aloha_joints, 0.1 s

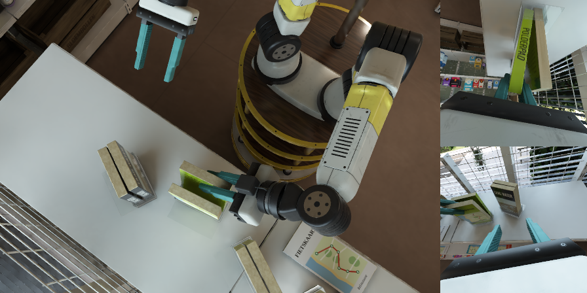R joints 40 -23 11 98 30 63 -46, 482 -269 229, 75 14 -65, 18 -98 0, 60. L joints -51 20 -62 79 63 85 81, 608 -37 170, 22 -79 -58, 97 14 17, 21. Camera 680 49 939, -19 -14 -97, -57 82 -1
[-0.888, 0.355, -1.086, 1.380, 1.107, 1.480, 1.412, 0.19, 0.698, -0.404, 0.197, 1.710, 0.528, 1.096, -0.798, 0.54]

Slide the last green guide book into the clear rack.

[-0.866, 0.369, -1.077, 1.374, 1.117, 1.498, 1.418, 0.00, 0.699, -0.403, 0.198, 1.708, 0.527, 1.098, -0.797, 0.54]
